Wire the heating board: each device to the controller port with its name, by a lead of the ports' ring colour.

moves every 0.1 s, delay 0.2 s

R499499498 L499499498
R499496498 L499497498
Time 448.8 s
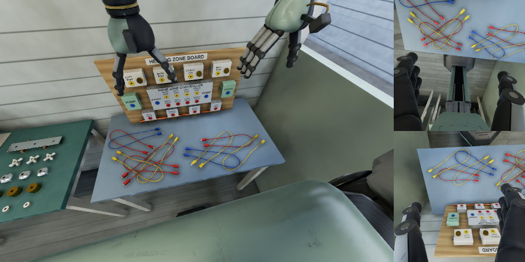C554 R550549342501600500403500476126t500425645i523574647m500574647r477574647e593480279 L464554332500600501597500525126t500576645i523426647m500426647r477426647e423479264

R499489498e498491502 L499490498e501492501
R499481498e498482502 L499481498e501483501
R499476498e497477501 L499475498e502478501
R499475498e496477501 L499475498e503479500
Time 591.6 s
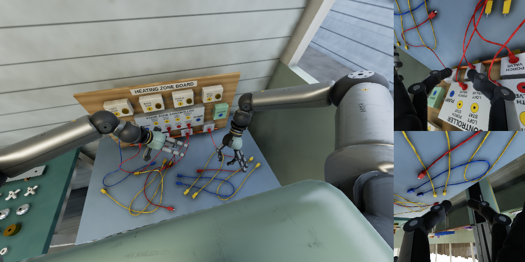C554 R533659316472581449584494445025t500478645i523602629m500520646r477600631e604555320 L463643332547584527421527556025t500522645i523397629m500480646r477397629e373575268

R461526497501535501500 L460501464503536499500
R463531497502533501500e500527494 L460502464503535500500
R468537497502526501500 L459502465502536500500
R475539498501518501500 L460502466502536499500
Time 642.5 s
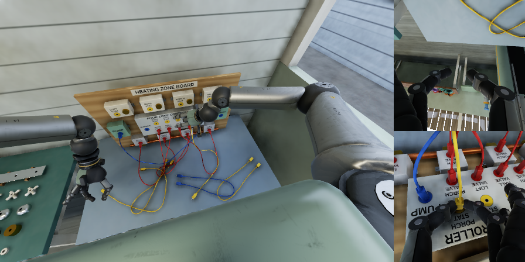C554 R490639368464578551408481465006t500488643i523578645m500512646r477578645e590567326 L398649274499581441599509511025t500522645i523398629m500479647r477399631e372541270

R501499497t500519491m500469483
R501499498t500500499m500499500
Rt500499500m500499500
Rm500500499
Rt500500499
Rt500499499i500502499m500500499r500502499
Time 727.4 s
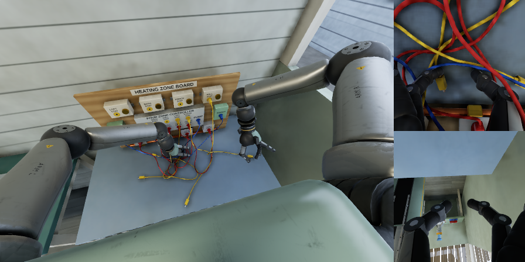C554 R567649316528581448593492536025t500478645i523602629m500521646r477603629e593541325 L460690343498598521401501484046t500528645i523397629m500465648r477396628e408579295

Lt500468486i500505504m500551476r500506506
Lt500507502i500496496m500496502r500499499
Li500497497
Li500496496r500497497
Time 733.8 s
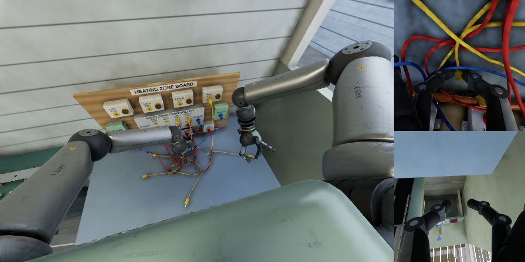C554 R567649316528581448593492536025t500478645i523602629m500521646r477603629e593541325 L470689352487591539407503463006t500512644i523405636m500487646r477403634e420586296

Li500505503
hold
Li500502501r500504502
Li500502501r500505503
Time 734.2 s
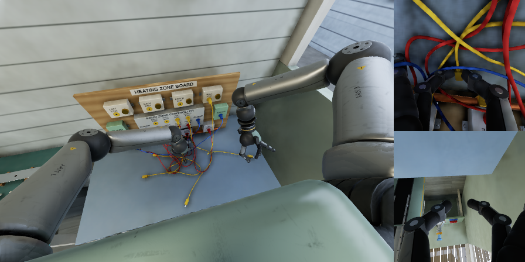C554 R567649316528581448593492536025t500478645i523602629m500521646r477603629e593541325 L470689352487591540407503463006t500511644i523412641m500487646r477409639e420586296

L498496497498501500500
L497490493495502499500i500503501r500506503
L495484487491504497500e488486502
L492480480488506496500i500503501r500505502
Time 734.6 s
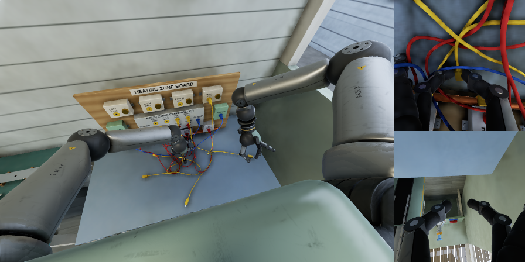C554 R567649316528581448593492536025t500478645i523602629m500521646r477603629e593541325 L470688350488592536406502465006t500511644i523416643m500487646r477414641e418585296

L490476476487507496500i500504502r500505502
L490472475487507496500i500504502r500505502
L492467475489507497500
L494464476493507498500
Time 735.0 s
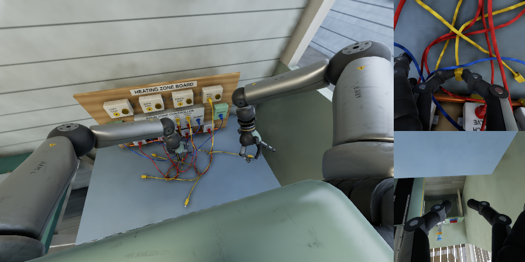C554 R567649316528581448593492536025t500478645i523602629m500521646r477603629e593541325 L467678340497598520404502474006t500511644i523421644m500487646r477420644e409577296

L496461478498506499500e484475499
L497459481503505501500e488465502
L497463484506504502500e491465502
L498469488507503501500e495468501
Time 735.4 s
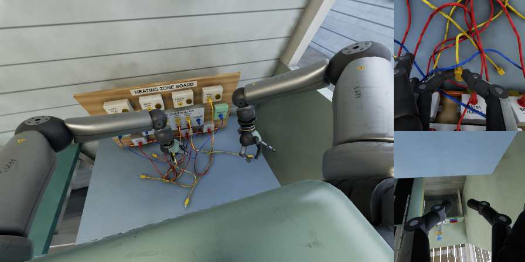C554 R567649316528581448593492536025t500478645i523602629m500521646r477603629e593541325 L465664332500599516402503482006t500511644i523422645m500487646r477422645e403570295

L499479492506501501500e498475502
hold
L499499498500500500500
hold
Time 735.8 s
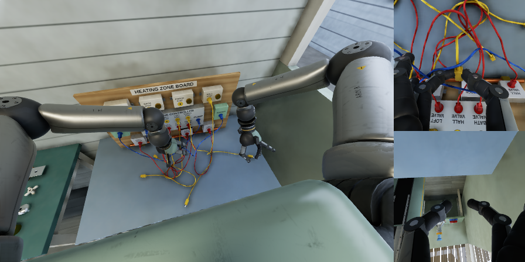C554 R567649316528581448593492537025t500478645i523602629m500521646r477603629e593540325 L464653328498597525401502485006t500511644i523422645m500487646r477422645e400555296

L499499499
hold
hold
L497495497513500502500
L493491496526499503500
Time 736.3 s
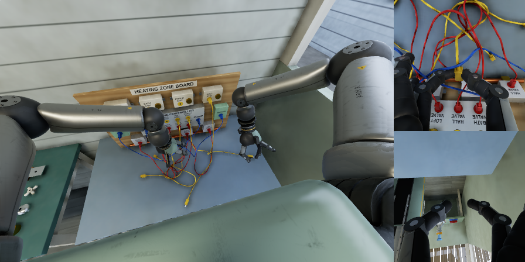C554 R567649316528581448593492537025t500478645i523602629m500521646r477603629e593540325 L464653328498597525401502485006t500511644i523422645m500487646r477422645e400555295

L490487495532499504500e510494505
L487485495533499505500e529491515
L490486497526500504500e538493517
L493490498517500502500e538492514
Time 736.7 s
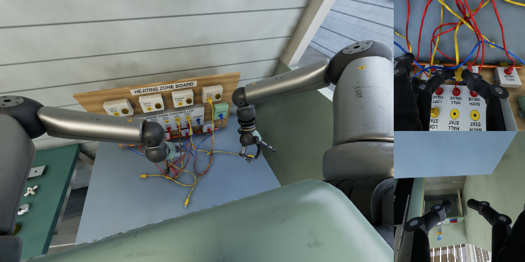C554 R567649316528581448593492536025t500478645i523602629m500521646r477603629e593541325 L461649328493581558401502485006t500511644i523422645m500487646r477422645e405554298

L495492498511500501500e549479516
L494493498509500502500e571466514
L492494497508499502500e586467508
L492492499507498502500e580476499
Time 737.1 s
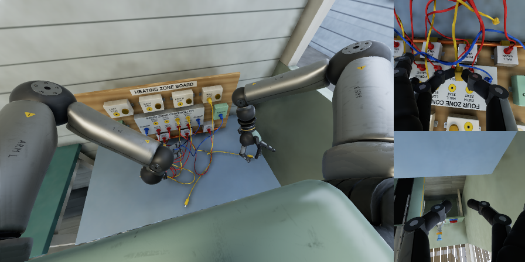C554 R567649316528581448593492536025t500478645i523602629m500521646r477603629e593541325 L458645328492566575401504486006t500511644i523422645m500487646r477422645e419549303

L494492500504499501500e546486495
L496496499502499500500
hold
hold
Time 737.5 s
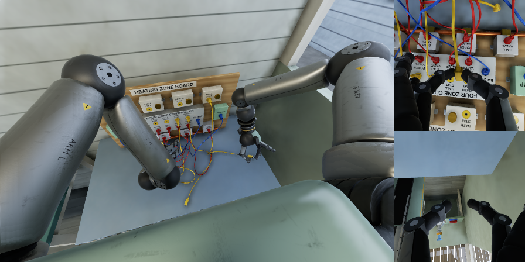C554 R567649316528581448593492537025t500478645i523602629m500521646r477603629e592541325 L455642329490558581401502486006t500511644i523422645m500487646r477422645e449538304

hold
hold
hold
hold
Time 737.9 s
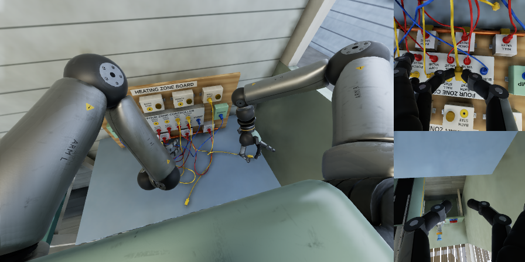C554 R567649316528581448593492536025t500478645i523602629m500521646r477603629e593541325 L455642329490557581401503486006t500511644i523422645m500487646r477422645e451539304

L500499497
hold
hold
hold
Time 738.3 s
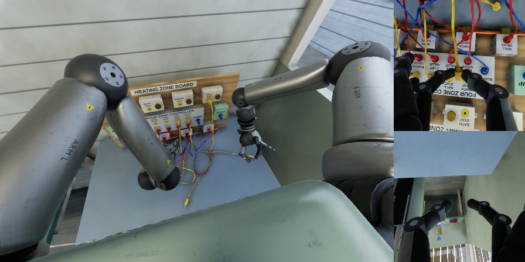C554 R567649316528581448593492536025t500478645i523602629m500521646r477603629e593541325 L456642329490557581401503486006t500511644i523422645m500487646r477422645e451539304

L495495497498500499500
L489490496496500498500
L482485496493501497500e442456490
L478483496491502496500
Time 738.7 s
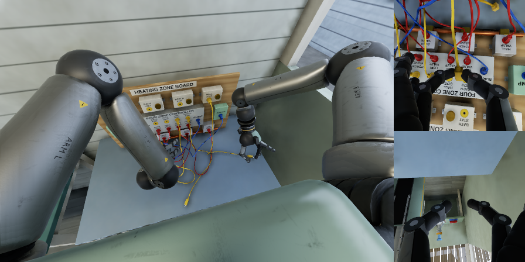C554 R567649316528581448593492536025t500478645i523602629m500521646r477603629e592541325 L454641329490559580401503485006t500511644i523422645m500487646r477422645e448537304

L479480496491502495500e411449466
L480480497490502495500e407467457
L480480498490502495500e408481450
L479481499490503494500e420490446
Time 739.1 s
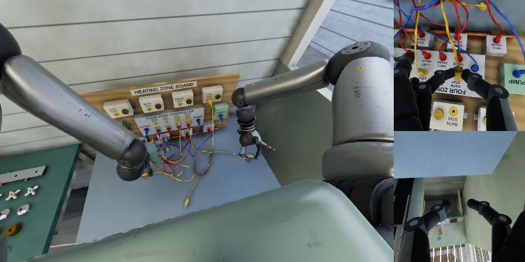C554 R567649316528581448593492536025t500478645i523602629m500521646r477603629e593541325 L444633328495570571401507486006t500511644i523422645m500487646r477422645e411515292

L475481500489503494500e433495443
L466477503487503494500e436500435
L459473505486503493500e440511431
L455473507487502493500e451522439
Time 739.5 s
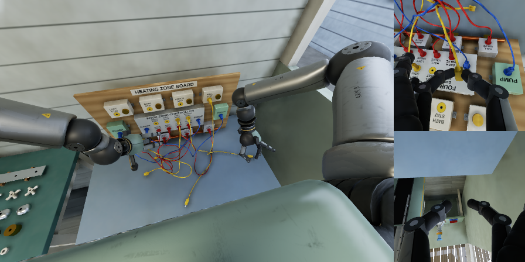C554 R567649316528581448593492536025t500478645i523602629m500521646r477603629e593541325 L435626328502579561401512488006t500511644i523422645m500487646r477422645e387511274

L455475510490502495500e465527455
L459478515494501498500e477527473
L467483518e487525489
L480491516e494517499
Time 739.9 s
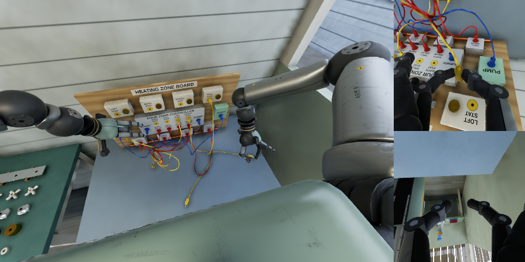C554 R567649317528581448593492536025t500478645i523602629m500521646r477603629e594541325 L417615332512588547402519489006t500511644i523422645m500487646r477422645e366519248

L491496512e498510505
L498498505
hold
hold
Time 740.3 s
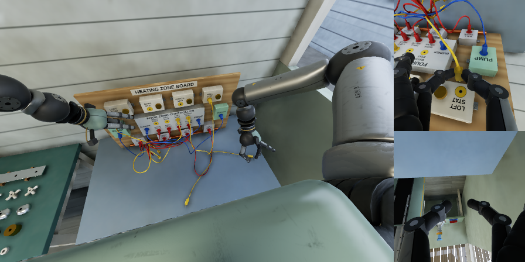C554 R567649316528581448593492537025t500478645i523602629m500521646r477603629e593541325 L409612338512588546402519489006t500511644i523422645m500487646r477422645e362527245

hold
hold
hold
L500498500
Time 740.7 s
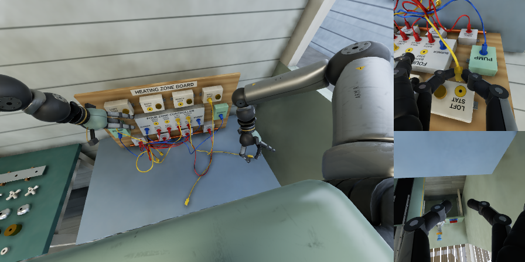C554 R567649316528581448593492536025t500478645i523602629m500521646r477603629e593541325 L409612339511588546402518489006t500511644i523422645m500487646r477422645e362527245

L500498501
hold
hold
L500499498
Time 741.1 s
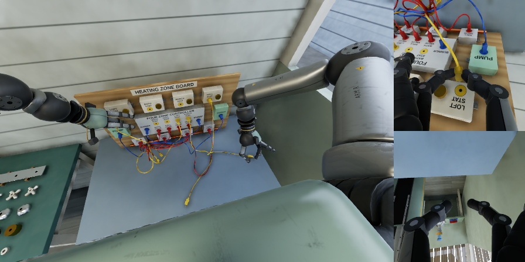C554 R567649316528581448593492536025t500478645i523602629m500521646r477603629e593541325 L409612339511588546402518489006t500511644i523422645m500487646r477422645e362527246

hold
hold
hold
hold
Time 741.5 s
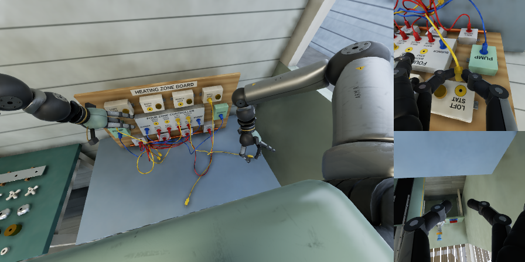C554 R567649316528581448593492537025t500478645i523602629m500521646r477603629e593541325 L409612339511588546402518489006t500511644i523422645m500487646r477422645e362527246

hold
hold
hold
hold
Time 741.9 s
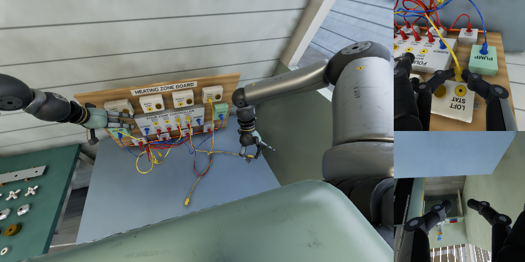C554 R567649316528581448593492536025t500478645i523602629m500521646r477603629e593541325 L409612339511588546402518489006t500511644i523422645m500487646r477422645e362527246

hold
hold
hold
hold
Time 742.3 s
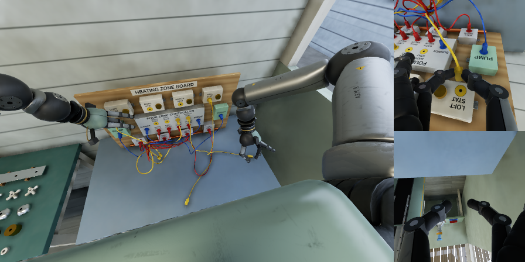C554 R567649316528581448593492536025t500478645i523602629m500521646r477603629e593541325 L409612339511588546402518489006t500511644i523422645m500487646r477422645e362527246

hold
hold
L498497503499500499500
L497494508498500499500e502502508
